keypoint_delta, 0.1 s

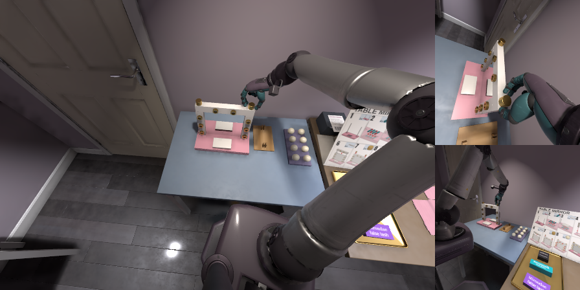R 145 485 505, 1 100 -1, -84 1 54, 34, tips 15 22 124, 23 71 126, 6 71 126, -10 40 66, -22 39 59. Base. Camera 745, 0 85 53, 100 0 0

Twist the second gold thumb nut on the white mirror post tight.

R502500500502500533494499469t500501501i500497500m500497500r500500500l501500499 B500500500
